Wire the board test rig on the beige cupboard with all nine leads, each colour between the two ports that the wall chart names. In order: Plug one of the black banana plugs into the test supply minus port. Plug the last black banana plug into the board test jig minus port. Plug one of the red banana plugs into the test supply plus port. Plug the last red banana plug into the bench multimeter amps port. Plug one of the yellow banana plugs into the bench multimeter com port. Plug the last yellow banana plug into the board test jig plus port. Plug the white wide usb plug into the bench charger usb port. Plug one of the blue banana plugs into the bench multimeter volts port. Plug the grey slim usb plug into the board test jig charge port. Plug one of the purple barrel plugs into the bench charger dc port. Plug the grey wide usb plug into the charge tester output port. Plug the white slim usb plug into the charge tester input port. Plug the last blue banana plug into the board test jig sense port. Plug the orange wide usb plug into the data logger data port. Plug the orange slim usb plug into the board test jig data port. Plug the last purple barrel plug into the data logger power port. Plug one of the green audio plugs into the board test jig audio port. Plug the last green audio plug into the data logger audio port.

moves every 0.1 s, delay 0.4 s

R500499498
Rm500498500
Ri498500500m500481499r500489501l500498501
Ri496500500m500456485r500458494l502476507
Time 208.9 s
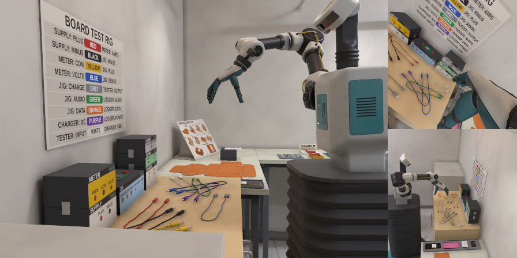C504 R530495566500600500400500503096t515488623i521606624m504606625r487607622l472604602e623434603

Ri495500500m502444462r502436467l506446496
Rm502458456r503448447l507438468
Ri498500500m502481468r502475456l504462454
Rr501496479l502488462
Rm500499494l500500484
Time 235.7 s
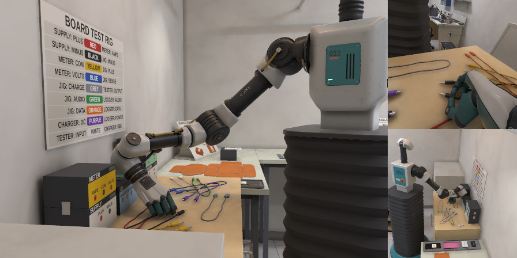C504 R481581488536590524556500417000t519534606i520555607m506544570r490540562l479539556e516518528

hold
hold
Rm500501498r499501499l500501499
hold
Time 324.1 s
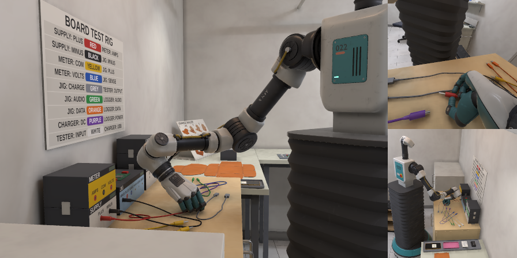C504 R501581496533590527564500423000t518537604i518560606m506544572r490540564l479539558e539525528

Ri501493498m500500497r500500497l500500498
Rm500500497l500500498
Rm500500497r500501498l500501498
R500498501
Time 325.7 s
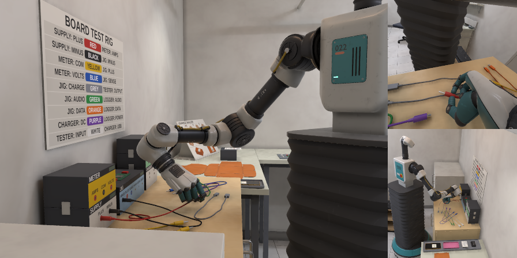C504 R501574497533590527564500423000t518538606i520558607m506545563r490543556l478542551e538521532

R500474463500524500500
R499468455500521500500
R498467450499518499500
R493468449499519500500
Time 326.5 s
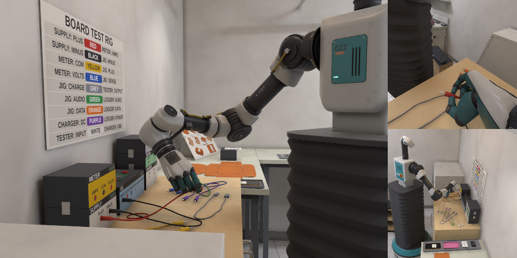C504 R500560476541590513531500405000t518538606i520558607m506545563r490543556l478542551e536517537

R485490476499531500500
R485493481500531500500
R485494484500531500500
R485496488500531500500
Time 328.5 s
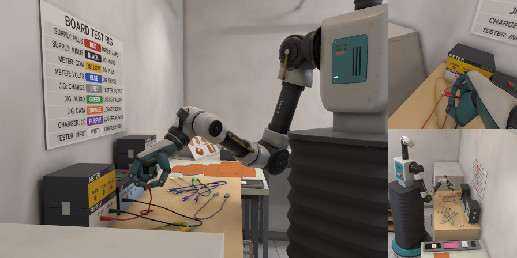C504 R470551448496589455400499508000t518538606i520558607m506545563r490543556l478542551e560541507

R492503494501531500500
R492502494500531500500
R492502493500531500500
R492501492500531500500
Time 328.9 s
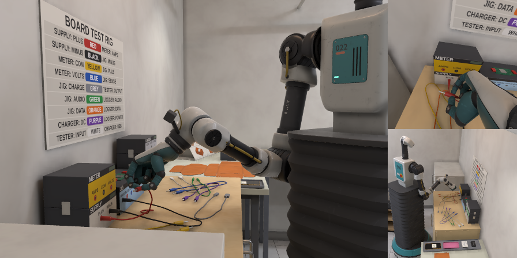C504 R466553446480589460411500546000t518538606i520558607m506545563r490543556l478542551e565543486

R493501492501531500500
R493501493500531500500
R492502493500531500500
R491502493500530500500
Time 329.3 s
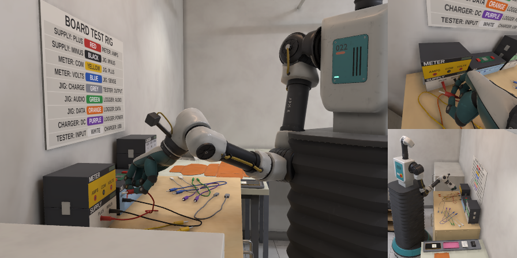C504 R462554445466589471436500577000t518538606i520558607m506545563r490543556l478542551e564541471

R491502493500530500500
R493501493500528500500
R494500495500525500500
R495499496499519500500
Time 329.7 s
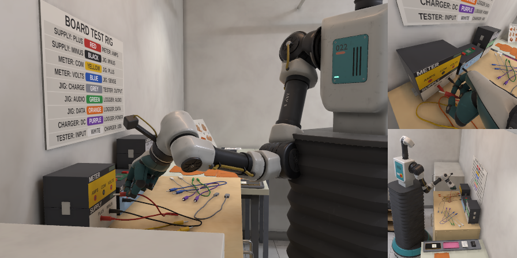C504 R459555443457589487472500596000t518538606i520558607m506545563r490543556l478542551e556535460

R497499497499514500500
R499499498499508499500
hold
hold
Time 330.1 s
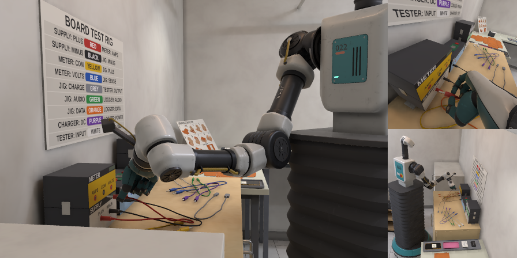C504 R455556441455589503506500600000t518538606i520558607m506545563r490543556l478542551e545527453

hold
hold
hold
R502498501
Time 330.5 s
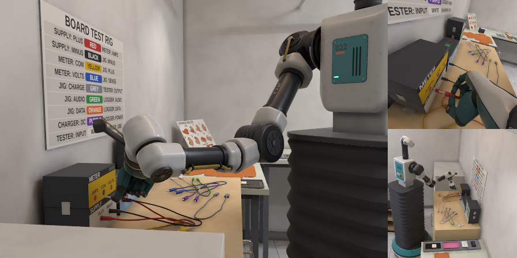C504 R454556440457590506516501599000t518538606i520558607m506545563r490543556l478542551e540522450

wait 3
R495498499500503498500
R488497498500506496500
R483496499500507495500
R485497500499506495500
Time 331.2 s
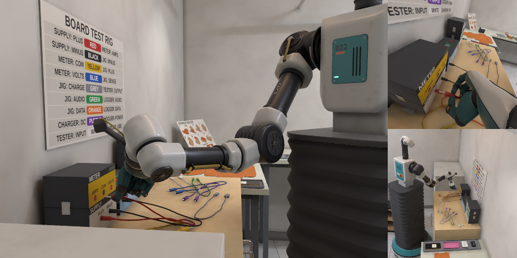C504 R455556441457590506516501599000t518538606i520558607m506545563r490543556l478542551e540523451

R489497501
R493497501
R497497500500500500500
hold
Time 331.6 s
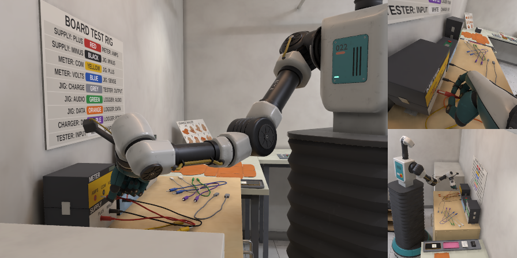C504 R451556440461591509522500598000t518538606i520558607m506545563r490543556l478542551e534517449

R498498500
hold
hold
hold
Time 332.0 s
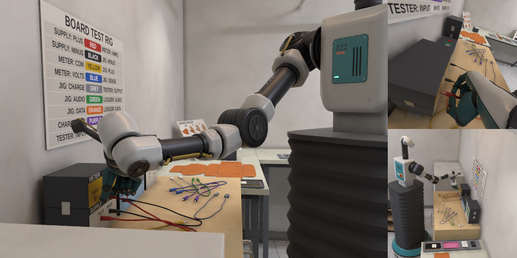C504 R448556441464593509525500597000t517538606i520558607m506545563r490543556l478542551e529512448

R503498500
R508497500
R513498499
R515497498
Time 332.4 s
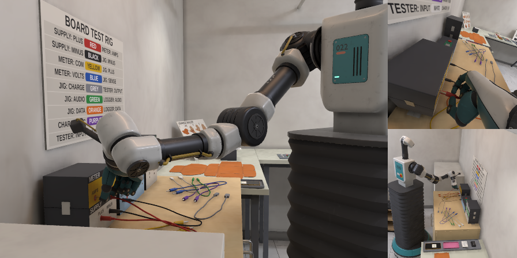C504 R448556441464593510525500597000t517538605i520558607m506545563r490543556l478542551e529512448

R515497498
R513497498
hold
R504499500
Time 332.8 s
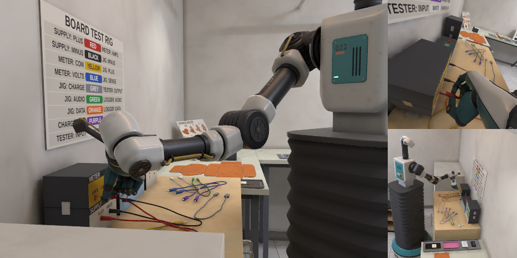C504 R449556441464593509525500597000t518538606i520558607m506545563r490543556l478542551e531514448

hold
hold
hold
hold
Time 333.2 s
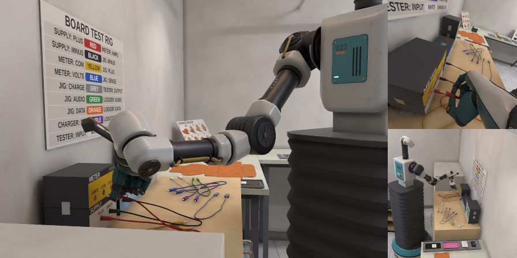C504 R454555440464593509525500597000t518538606i520558607m506545563r490543556l478542551e535517448

R496498499500497502500
R489498499501494503500
R486498500501493503500
R487498501501494503500
R490498501500497502500
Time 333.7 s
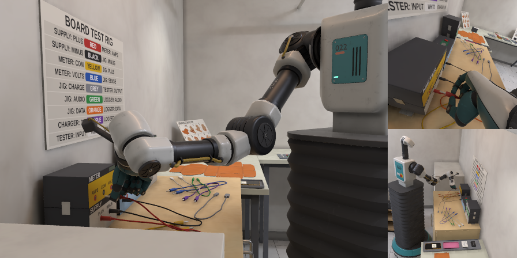C504 R454556440464593509525500597000t518538606i520558607m506545563r490543556l478542551e535517449

R493498501
hold
hold
hold
